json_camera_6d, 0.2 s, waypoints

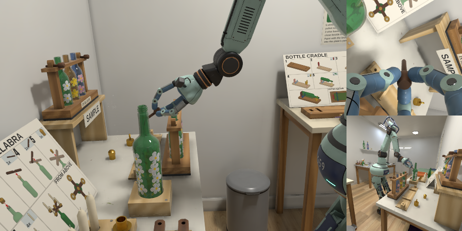R -45 -17 876, -80 55 22, -26 -67 70, 12, tips 0 -13 146, 11 7 146, -13 8 146. Base. Camera 507, -6 -95 -31
{"arm": {"position": [-0.045, -0.017, 0.876], "rotation": [-0.534, -0.503, -0.680, -0.262, -0.666, 0.699], "gripper": 0.012, "thumb": [0.000, -0.013, 0.146], "index": [0.011, 0.007, 0.146], "middle": [-0.013, 0.008, 0.146]}, "base": [0.000, 0.000, 0.000]}

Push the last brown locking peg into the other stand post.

{"arm": {"position": [-0.010, -0.009, 0.884], "rotation": [-0.446, -0.624, -0.642, -0.211, -0.623, 0.753], "gripper": 0.000, "thumb": [0.000, 0.000, 0.139], "index": [-0.004, -0.002, 0.136], "middle": [0.002, -0.002, 0.137]}, "base": [0.000, 0.000, 0.000]}
